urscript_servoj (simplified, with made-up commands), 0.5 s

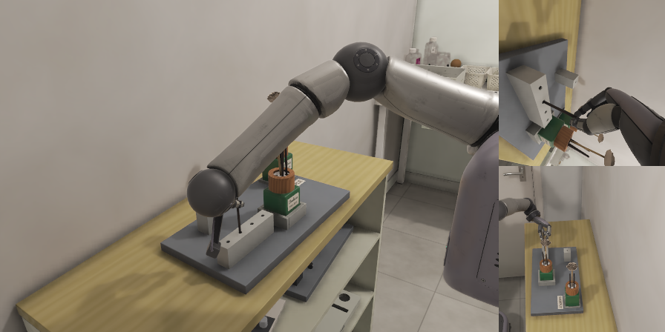R joints 119 -16 52 77 86 99 -113, 501 33 144, -8 -81 -59, 100 -10 -1, 0, tips 13 32 105, 13 47 105, 5 37 62, -8 34 55. Torso joints 773. Base. Camera 40 543 548, 58 -69 -43, -78 -62 -5
servoj([2.0713, -0.2851, 0.8996, 1.3378, 1.4995, 1.7233, -1.9770])
rq_move(255)
set_thumb([0.013, 0.032, 0.105])
set_index([0.013, 0.047, 0.105])
set_middle([0.005, 0.037, 0.062])
set_ring([-0.008, 0.034, 0.055])
set_torso([0.773])
set_base([0.000, 0.000, 0.0000])

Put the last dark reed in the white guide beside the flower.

servoj([2.1300, -0.2654, 0.9352, 1.3407, 1.5189, 1.7469, -2.0264])
set_thumb([0.013, 0.034, 0.104])
set_index([0.013, 0.046, 0.105])
set_middle([0.005, 0.037, 0.061])
set_ring([-0.008, 0.034, 0.054])
set_base([0.000, 0.000, 0.0001])
